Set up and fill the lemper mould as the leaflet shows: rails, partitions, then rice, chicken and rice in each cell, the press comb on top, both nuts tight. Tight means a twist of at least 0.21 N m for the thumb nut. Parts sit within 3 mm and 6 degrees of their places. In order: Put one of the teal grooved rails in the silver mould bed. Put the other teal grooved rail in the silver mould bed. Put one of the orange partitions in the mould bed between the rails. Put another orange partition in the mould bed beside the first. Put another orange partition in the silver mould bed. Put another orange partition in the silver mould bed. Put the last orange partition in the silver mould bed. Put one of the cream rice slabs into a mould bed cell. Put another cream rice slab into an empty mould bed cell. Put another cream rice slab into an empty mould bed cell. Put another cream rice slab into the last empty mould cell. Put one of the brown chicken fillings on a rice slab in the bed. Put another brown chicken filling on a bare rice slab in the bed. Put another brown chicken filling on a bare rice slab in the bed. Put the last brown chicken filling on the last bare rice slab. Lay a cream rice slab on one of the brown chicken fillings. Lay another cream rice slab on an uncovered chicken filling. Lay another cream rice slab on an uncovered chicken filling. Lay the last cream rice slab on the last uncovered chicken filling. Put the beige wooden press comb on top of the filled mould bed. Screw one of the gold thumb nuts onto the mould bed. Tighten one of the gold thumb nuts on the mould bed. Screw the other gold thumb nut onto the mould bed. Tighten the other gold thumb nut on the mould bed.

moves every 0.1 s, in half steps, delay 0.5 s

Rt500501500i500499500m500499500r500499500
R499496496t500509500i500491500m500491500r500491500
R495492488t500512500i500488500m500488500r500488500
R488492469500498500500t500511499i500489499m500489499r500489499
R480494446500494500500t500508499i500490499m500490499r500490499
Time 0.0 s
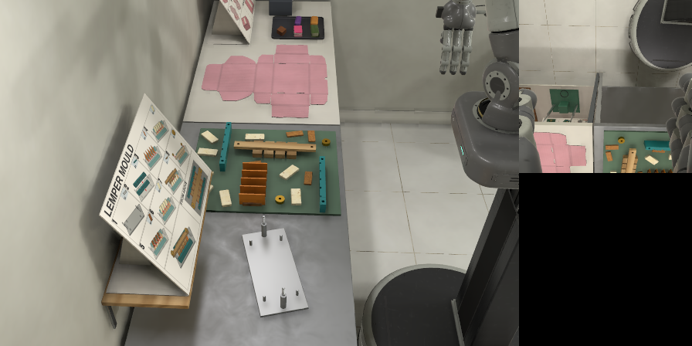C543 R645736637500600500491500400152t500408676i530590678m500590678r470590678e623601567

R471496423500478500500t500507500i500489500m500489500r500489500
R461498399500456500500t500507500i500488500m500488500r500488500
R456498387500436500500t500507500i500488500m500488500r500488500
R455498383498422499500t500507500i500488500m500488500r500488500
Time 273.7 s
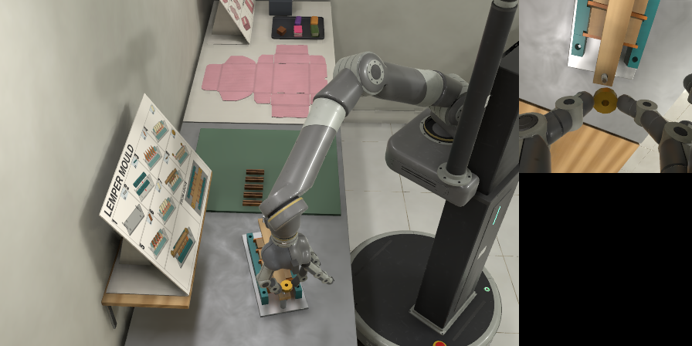C543 R510787453504600502593496536025t500475676i530595677m500523678r470602674e556690534

R498502508
R497502510
R497502512
R497502512
R497502512
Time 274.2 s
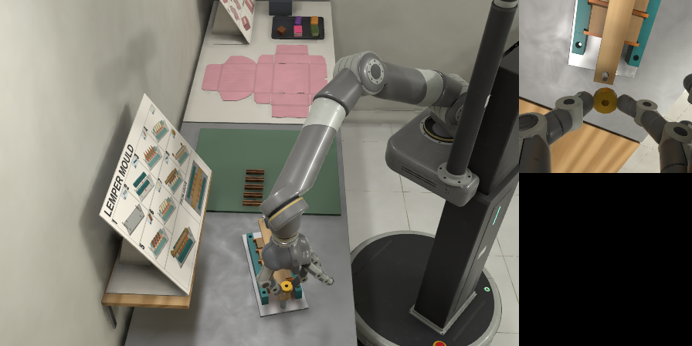C543 R510787453503600501593496536025t500475676i530595677m500523678r470602674e556690534

R497502512
R495502509
R496506505
R499510502
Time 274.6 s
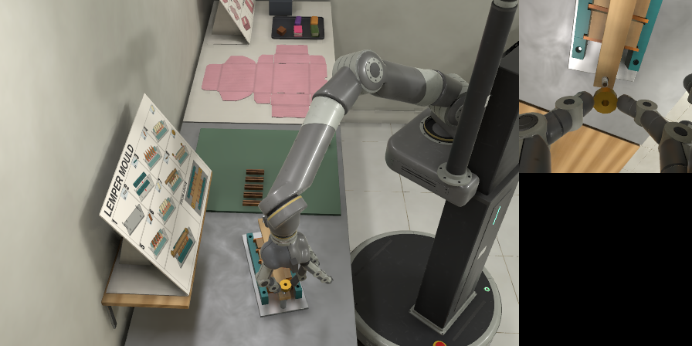C543 R509788456503600501593496536025t500475676i530595677m500523678r470602674e555689536

R501510502
R501510502
R500510500
R500510500
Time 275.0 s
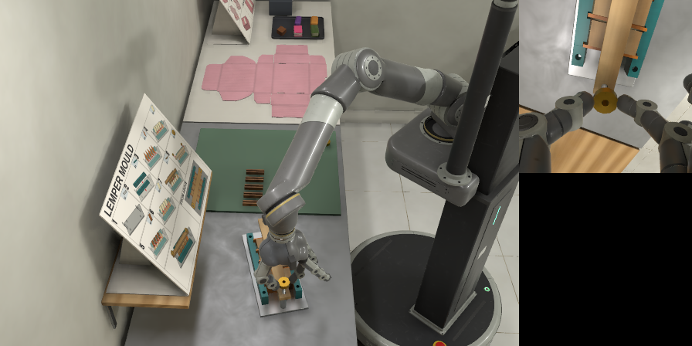C543 R508789458503600501593496536025t500475676i530595677m500523678r470602674e555689537

R500512500
R500514500
R500510500
R499510502
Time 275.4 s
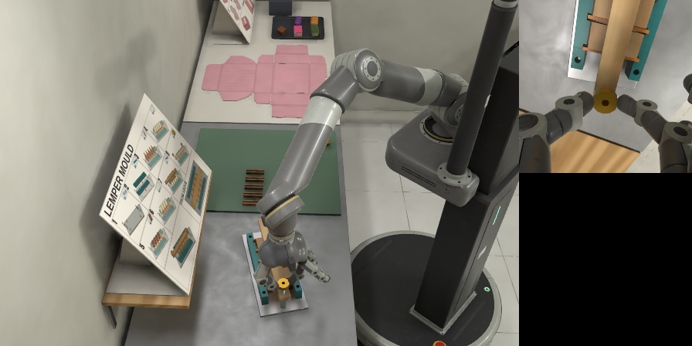C543 R508791458503600501593496535025t500475676i530595677m500523678r470602674e554690537

R499510502
R499506502
hold
R499498502
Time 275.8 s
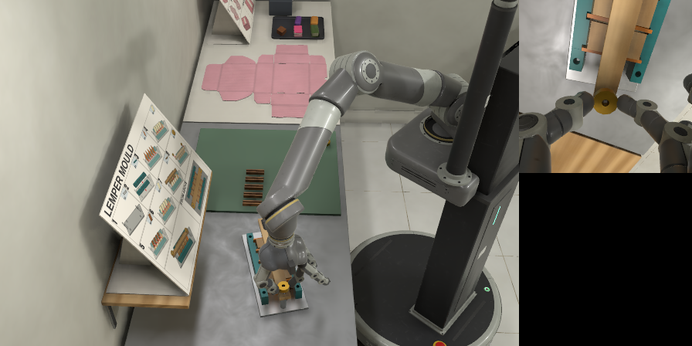C543 R508794458504600501593496536025t500475676i530595677m500523678r470602674e554691537

hold
hold
hold
hold
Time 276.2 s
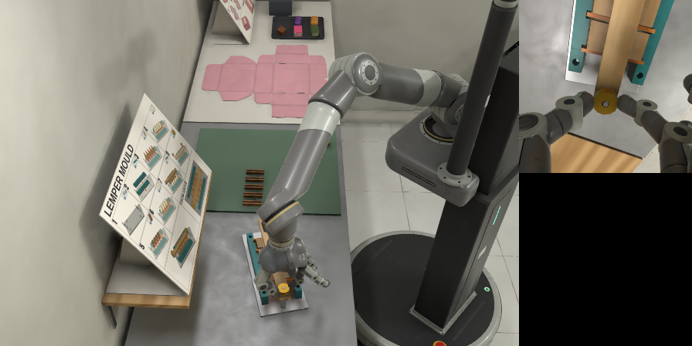C543 R508795458503600501593496536025t500475676i530595677m500523678r470602674e553692536

hold
R499500502500542500500t500507498m500488496e510490493
R499500502501584502500t500508498m500487496e522478483
R499498502503598503500
R499500502503598503500
R499500502501598502500m500488496
R501498502501600502500
R499500502501600502500t500506498m500490497
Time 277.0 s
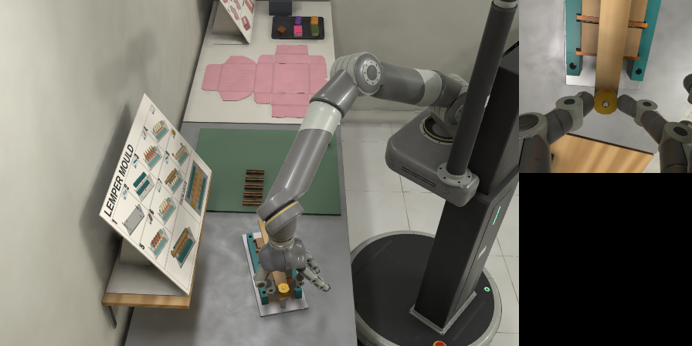C543 R508795458503600501600497506024t500475676i530595677m500523678r470602674e556689535

R499500502501598502500t500505498
R499498502501598502500
R499500502499600502500m500490497
R499500502499602502500m500489497
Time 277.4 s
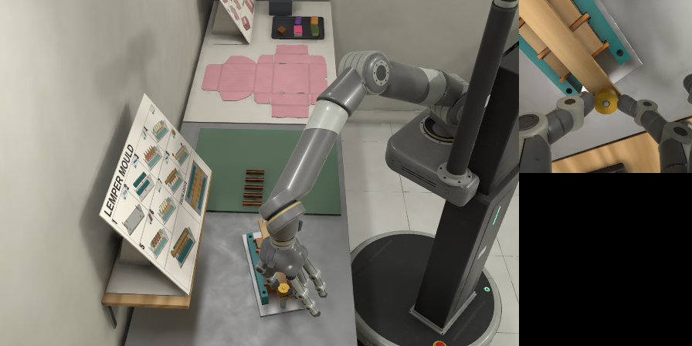C543 R508795458502600500570499429024t500476676i530595677m500523678r470602674e559686532

R499498502500604500500t500506498m500488496
R499500502500604500500t500507498m500487496
R499500502502604501500
R499498502502604501500
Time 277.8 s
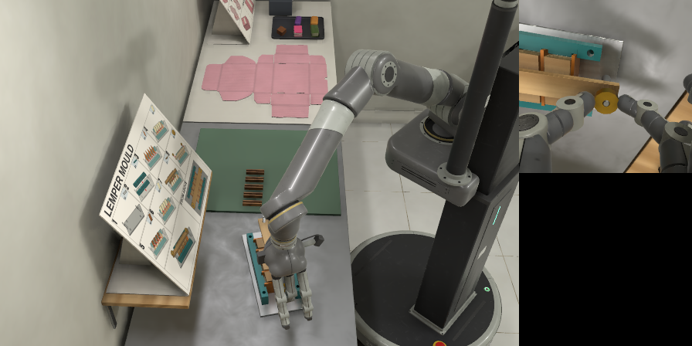C543 R508795458500600500511500401025t500476676i530595677m500523678r470602674e563684529

R499500502500606500500
R499500502500608500500
R499498502500606500500
R499500502500594500500
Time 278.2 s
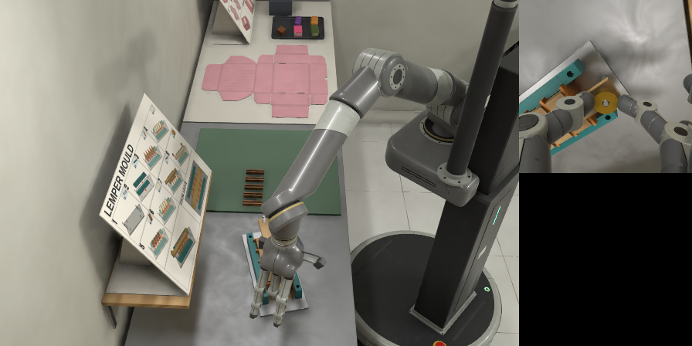C543 R509795458500600500437500422024t500476676i530595677m500523678r470602674e567682525

R499500502500586500500m500490497
R499500502500590500500t500507498
R499500502502598501500m500491497
R499500502502604501500t500507498
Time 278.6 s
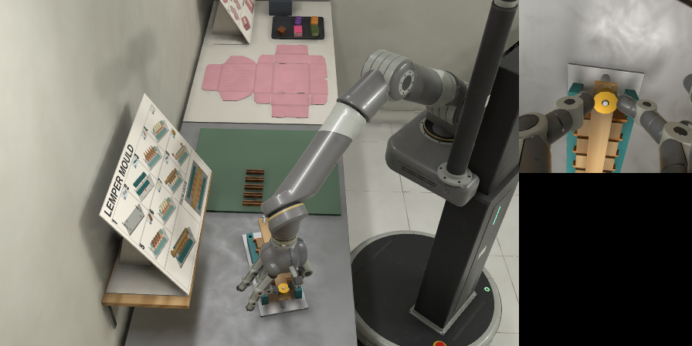C543 R508795458500600500400500493024t500475676i530595677m500522678r470602674e571682520

R499500502499608502500t500507498m500492498
R499500502499608502500
R499500502500606500500r500506496
R498500501500608500500t500506498i500501499m500493498
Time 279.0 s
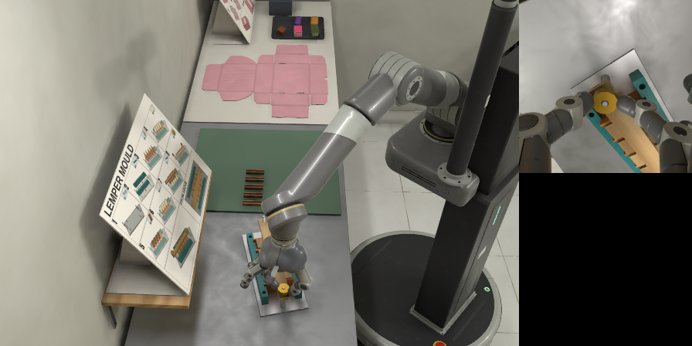C543 R508795458500600500419500559024t500475676i530595677m500522678r470602674e575682516

R498500501502610501500i500502499r500507496
R499500502502612501500i500503498m500494498
R499500502500612500500i500504498r500506496
R499500502500598500500i500505498r500504497
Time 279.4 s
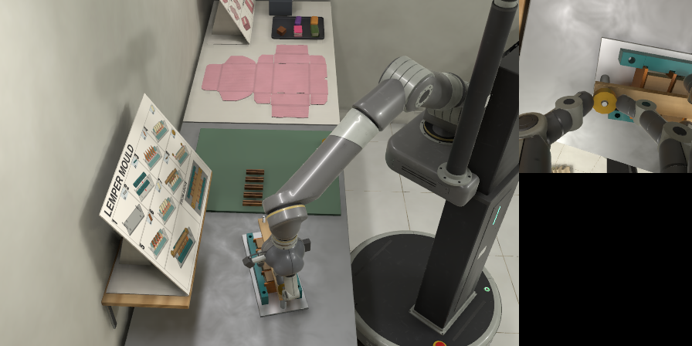C543 R509795458500600500489500599024t500474676i530595677m500522678r470602674e579682511

R498500501502556501500i500504498
Ri500502499m500493498r500500499
Rt500506498i500499500m500491497r500497502
Ri500497501r500494503
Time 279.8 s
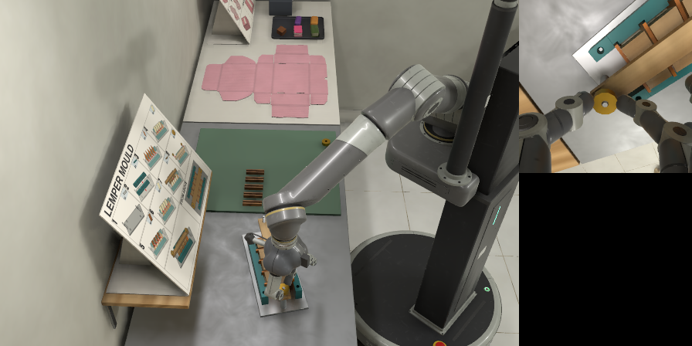C543 R509795458500600500568500574024t500475676i530597675m500522678r470608670e584684505

R499500502499484502500t500504499i500498501m500494498r500496502
R499500502500442500500t500501500i500501500m500499500r500501499
R499500502500404500500t500499500i500502499m500501500r500505497
R500500500500390500500t500497500m500503500r500504498
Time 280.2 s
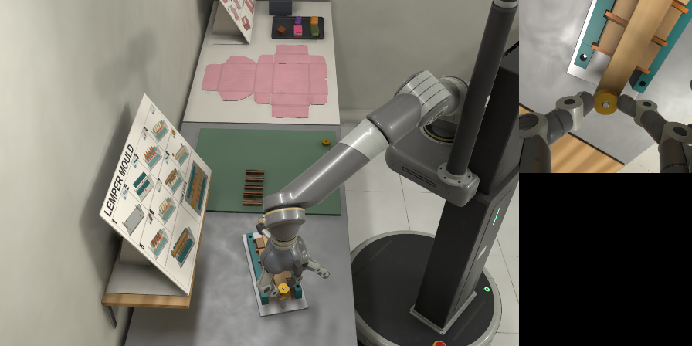C543 R508795458500600500584499554024t500475676i530600674m500523678r470609669e586686503

R504498499500388500500t500496500m500504500
R505498497499388498500
R502500501499390498500
R500500500500390500500i500509495r500506496
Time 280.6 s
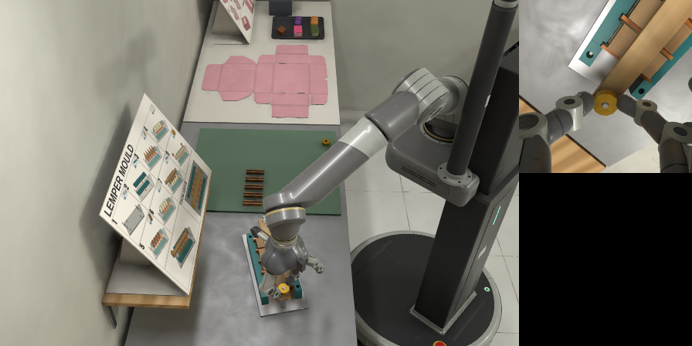C543 R508795458500600500556500583025t500475676i530600674m500523678r470608670e583684506

R500500500500390500500i500514492r500510492
R500498500500390500500i500514492
R500498500498390499500i500513491r500508493
R502500501499392498500i500510492r500506495
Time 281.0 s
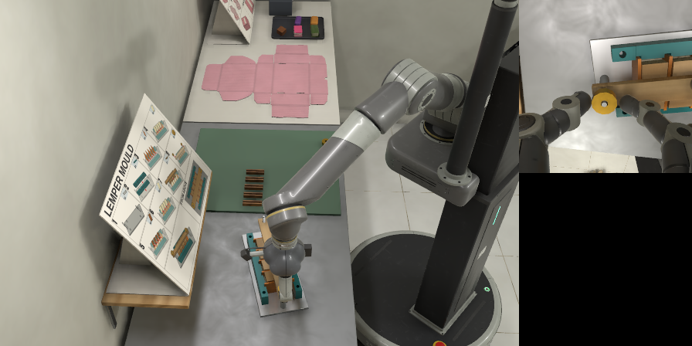C543 R508795458500600500474500597033t500471676i530600673m500527678r470609669e578682512

R500500500501394498500i500508493r500505496
R500500500500396500500
R502500501500396500500i500503497
R501498502500396500500r500501499
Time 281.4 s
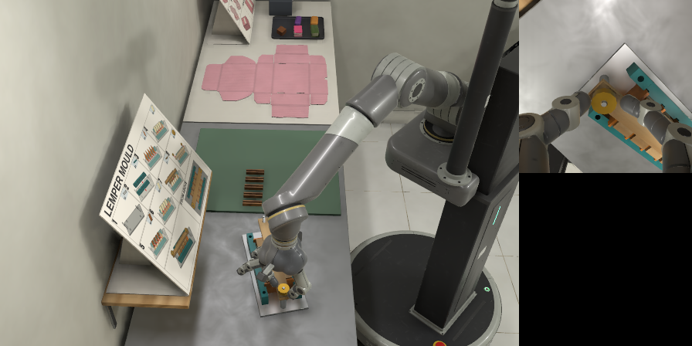C543 R508795458500600500410500545033t500471676i530616665m500527678r470619661e574681517

R500500500500396500500i500501499
R500500500500396500500
R500500500501396498500
R499500502501396498500
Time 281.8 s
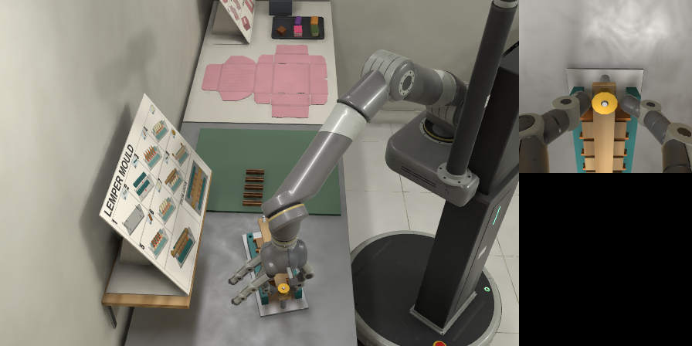C543 R509795458500600500406500465033t500471676i530623658m500527678r470624658e569682522

R500500500500394500500
R502500501500396500500
R500500500500400500500
R500500500500400500500
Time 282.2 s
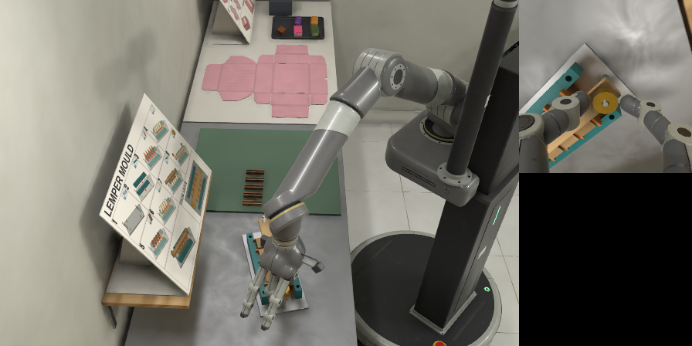C543 R509795458500600500460500408033t500471676i530624657m500527678r470624657e565683527

R500500500500400500500
R500500500500400500500
R500500500500400500500
R500498500500400500500
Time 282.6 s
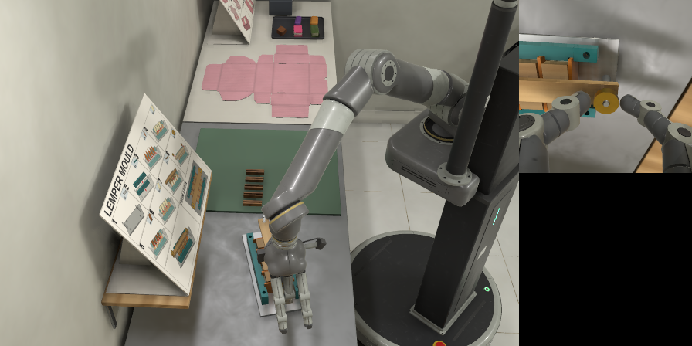C543 R508795458500600500538500407033t500471676i530624657m500527678r470624657e561685531

R502498501500400500500
R502500501501406498500e480518519
R500502500501440498500
R498500499500478500500
